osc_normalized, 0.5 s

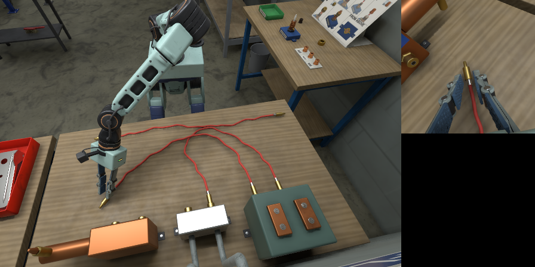R 646 -223 906, 49 -29 -82, -52 -85 0, 24. Base. Camera 907 104 1592, -57 3 -82, 7 100 -2

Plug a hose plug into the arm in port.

[0.070, -0.042, -0.120, -0.004, 0.004, 0.003, 0.66, 0.000, 0.000, 0.000]
